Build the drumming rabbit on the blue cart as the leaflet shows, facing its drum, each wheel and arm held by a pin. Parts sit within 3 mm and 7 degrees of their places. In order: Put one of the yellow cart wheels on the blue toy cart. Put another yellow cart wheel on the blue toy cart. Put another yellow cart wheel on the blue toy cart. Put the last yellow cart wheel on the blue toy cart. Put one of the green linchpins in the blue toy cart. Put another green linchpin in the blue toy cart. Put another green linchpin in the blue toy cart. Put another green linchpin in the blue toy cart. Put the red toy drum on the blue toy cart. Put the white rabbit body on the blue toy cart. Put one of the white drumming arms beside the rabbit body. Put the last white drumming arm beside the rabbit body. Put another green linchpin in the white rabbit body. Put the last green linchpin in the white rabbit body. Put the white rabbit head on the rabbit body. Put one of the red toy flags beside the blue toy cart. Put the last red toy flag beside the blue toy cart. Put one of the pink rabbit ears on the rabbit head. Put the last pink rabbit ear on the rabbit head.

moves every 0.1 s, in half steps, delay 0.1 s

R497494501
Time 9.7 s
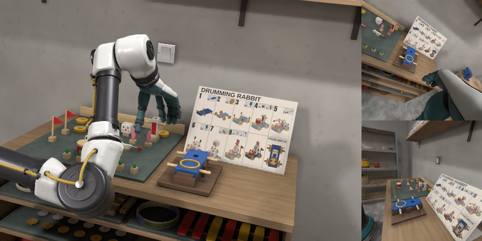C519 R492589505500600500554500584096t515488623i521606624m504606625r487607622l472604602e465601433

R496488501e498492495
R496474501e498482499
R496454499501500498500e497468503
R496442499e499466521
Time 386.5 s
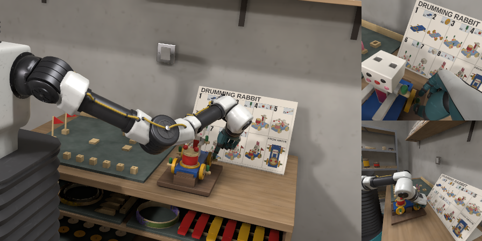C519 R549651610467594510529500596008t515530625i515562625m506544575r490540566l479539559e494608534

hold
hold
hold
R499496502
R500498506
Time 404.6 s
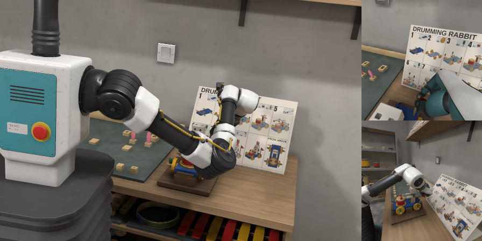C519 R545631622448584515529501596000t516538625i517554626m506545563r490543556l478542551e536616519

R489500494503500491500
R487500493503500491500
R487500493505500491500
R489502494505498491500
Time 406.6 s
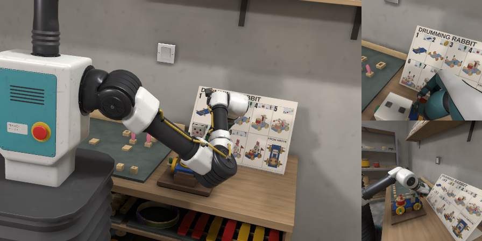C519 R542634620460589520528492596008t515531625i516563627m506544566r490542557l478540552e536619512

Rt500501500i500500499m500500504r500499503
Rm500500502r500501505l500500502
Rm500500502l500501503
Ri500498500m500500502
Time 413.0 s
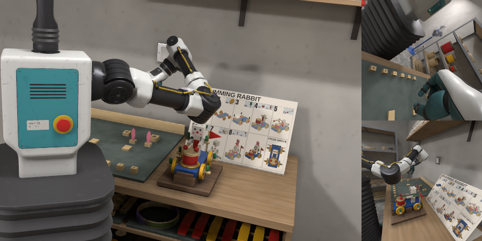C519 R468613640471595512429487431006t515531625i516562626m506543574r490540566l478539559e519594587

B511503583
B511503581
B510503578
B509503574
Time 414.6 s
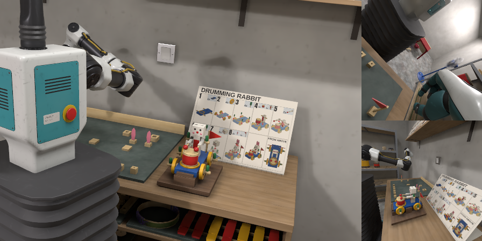C519 R383613652469595495477487403006t515531625i516562626m506543574r490540566l478539559e459594633

hold
R501524498t499499500i499501500
R504552499
R506582500500502500500t500499500
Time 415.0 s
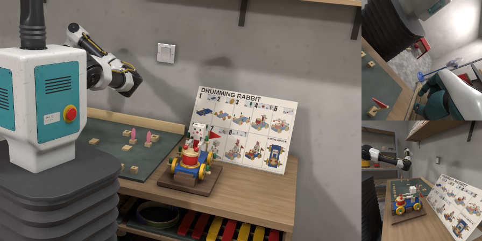C519 R383616652469595495477487403007t515531625i515563626m506543574r490540566l478539559e460595632

R508594503502502501500
R506598502
R504590501502502501500
R503572499
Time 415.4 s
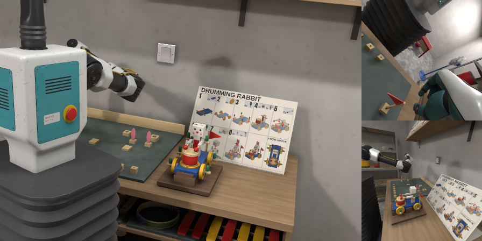C519 R385634653468595496477488404007t515530625i515563626m506543574r490540566l478539559e462601629

R503552497
R501526496
hold
hold
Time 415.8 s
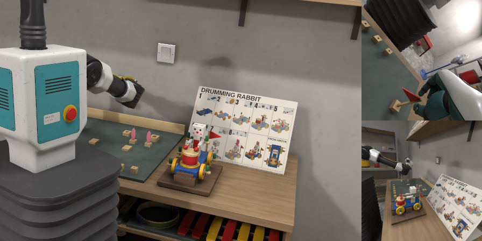C519 R385644653468595496476488404007t515530625i515563626m506543574r490540566l478539559e462604628

hold
R500498500501498498500t500506500i501493500
R499498502
R497498501502498501500t500506500i501492500
Rt500506500i501492499
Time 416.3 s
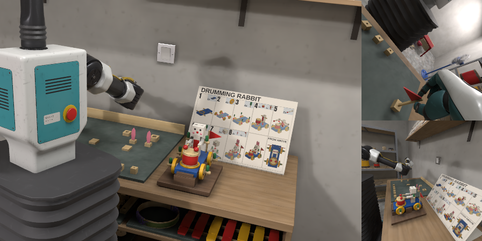C519 R385644653469595496477488404000t515535625i516557626m506543574r490540566l478539559e461605628

Rt500505500
Rt500503499
R501498496t501507497i502492497m500500498r500500499l501500499
Rt501509496i502489496m500500497r500500497l501500497
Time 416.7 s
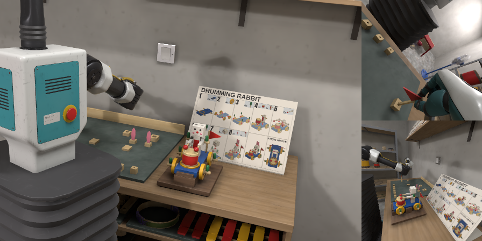C519 R385644653468595497477489403000t515537625i516554626m506543574r490540566l478539559e461605628

Rm500500497
Rt501511497m500500497r500500497
Rt501510497m500500497r500500497l501501498
Rm500500497l501501498
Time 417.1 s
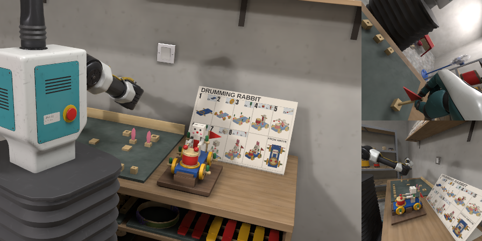C519 R385644653468595496477489403000t515537624i517553626m506543569r490540561l479540555e461605628

Rm500500497r500500497l500500498
Rm500500497r500500497l500500498
hold
Rm500500497r500501498l500501498
hold
R501484498
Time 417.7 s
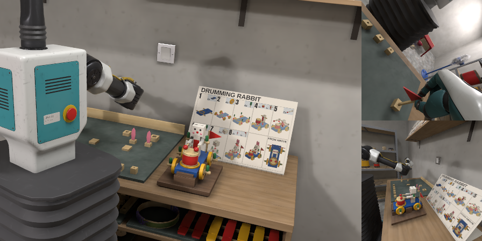C519 R385644653468595496477489403000t515537624i517553626m506543565r490541558l479541552e461605628

R503464499m500501498r499501499l500501499
R501444503501504498500
R500438506501510496500
R493452514505518493500m500501500r500501499
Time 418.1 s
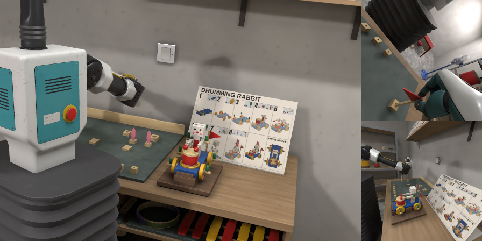C519 R385637654469595497475489404000t515537624i517553626m506544563r490541557l478542551e462600629

R488472528510530491500
R483490534510536489500
R484496539510540489500
R482496538510540489500
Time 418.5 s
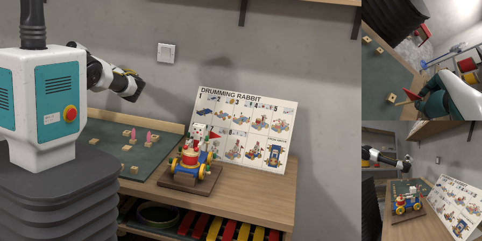C519 R383633660476597508456496410000t515537624i517553626m506545563r490542556l478542551e462599630

R483496536513540488500
R481496536513538488500
R481496536512538490500
R480494538512540491500
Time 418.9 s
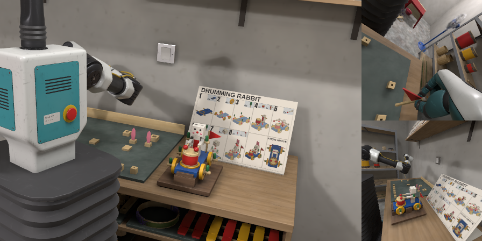C519 R380633669488597520434507425000t515537624i517553626m506545563r490542556l478542551e457604630

R482490538512542491500
R483484536511542493500
R482478534511540498500
R482476534513540500500
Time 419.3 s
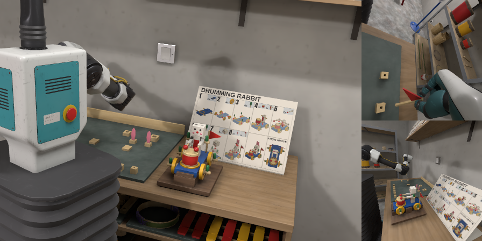C519 R377631677500596528417515447000t515537624i517553626m506545563r490542556l478542551e451608629

R482476534514540503500
R482476532513542505500
R483476530513542505500
R483476530513540507500
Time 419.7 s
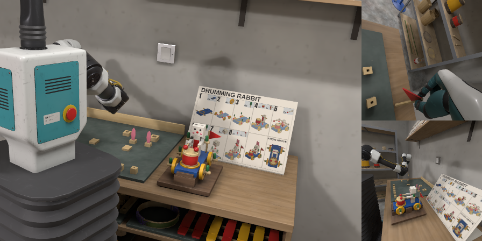C519 R374627684507593535405516474000t515537624i517553626m506545563r490542556l478542551e445612629

R482476527512538508500
R482474527513540511500
R482476526512540513500
R484480522514538515500
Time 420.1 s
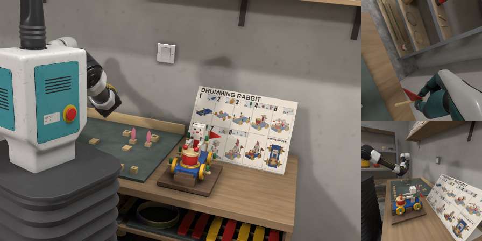C519 R370623690511591539401511501000t515537624i517553626m506545563r490542556l478542551e438615627

R484484520515536518500
R484490515517534519500t502510497r500501499
R484494515516534521500
R485496514515532522500
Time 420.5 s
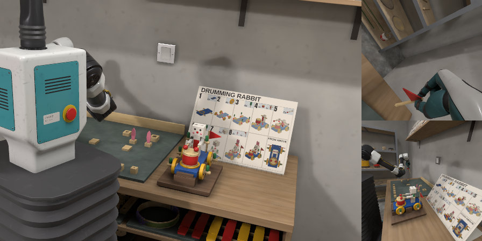C519 R367621695510589545403498526000t515537624i517553626m506545563r490543556l478542551e435620624

R485498512515532522500
R485496512515532522500
R483498511515532522500
R485498512515530522500
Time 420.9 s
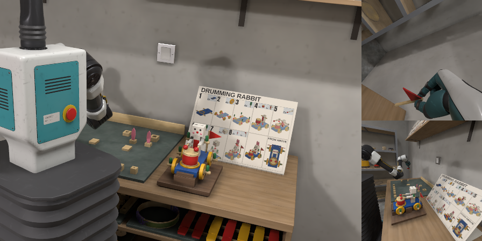C519 R364620698508585551413480545000t515537625i517553626m506545563r490543556l478542551e431626619

R487498508513526517500
R492498506509518512500
hold
hold
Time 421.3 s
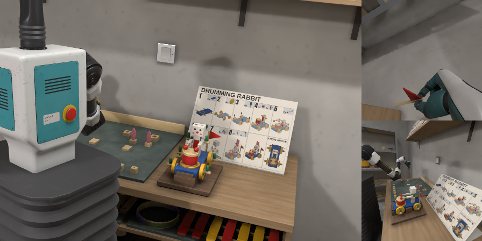C519 R362621701507582556424468556000t515537625i517553626m506545563r490543556l478542551e427630615

hold
hold
B500501496
B500503488
B500506479
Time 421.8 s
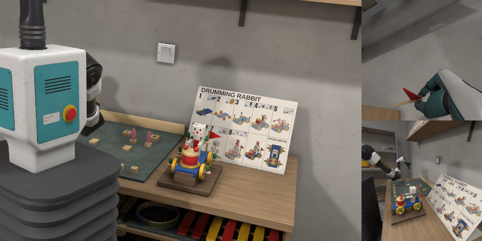C519 R363621701507582556425468557000t515537625i517553626m506545563r490543556l478542551e428630614

B500509470
B499511461
B499513452
B500515445
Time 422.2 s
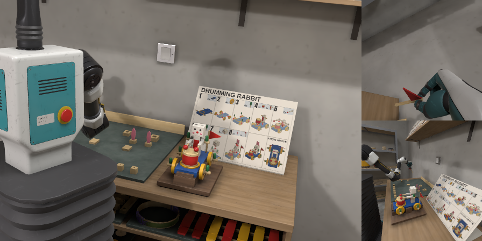C519 R378621701513582556430468564000t515537625i517553626m506545563r490543556l478542551e436630608

B500517438
B500519432
B500520428
B501522422
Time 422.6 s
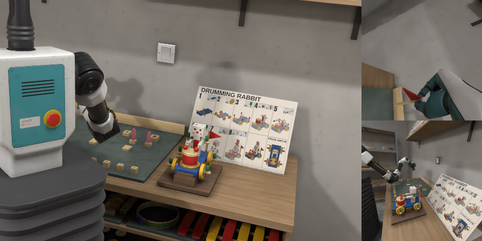C519 R413621698524582552445468577000t515537625i517553626m506545563r490543556l478542551e449630596

B501523419
B500523416
B500523416
B500523415
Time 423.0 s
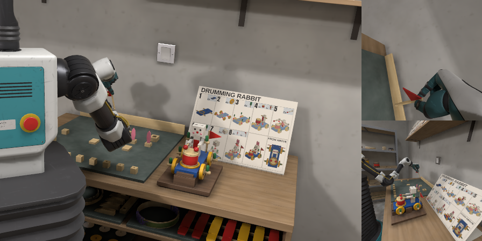C519 R446621687534582545463468587000t515537625i517553626m506545563r490543556l478542551e461630577

B501523416
B501523415
B500523418
Rt503511497i501491497 B500522421
